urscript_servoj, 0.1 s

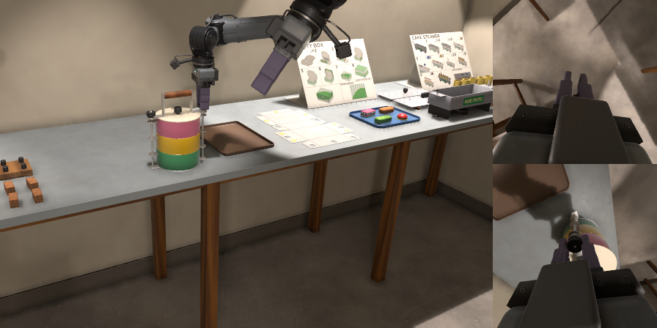R joints -8 6 38 90 -73 -80 -143, 299 -431 991, 0 0 -100, 2 100 0, 26. L joints 73 64 -97 136 -62 -52 115, 411 246 1239, 56 0 -83, -47 -83 -32, 14. Torso joints 751. Base. Camera 777 1030 1469, -37 -84 -41, -92 38 4
servoj([-0.1418, 0.1059, 0.6576, 1.5672, -1.2797, -1.3916, -2.4884]) # right
rq_move(184) # right
servoj([1.2736, 1.1183, -1.6844, 2.3741, -1.0783, -0.9082, 2.0053]) # left
rq_move(216) # left
set_torso([0.751])
set_base([0.000, 0.000, 0.0000])

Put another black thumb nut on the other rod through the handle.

servoj([-0.1352, 0.0661, 0.6871, 1.5810, -1.2082, -1.4225, -2.3822]) # right
rq_move(254) # right
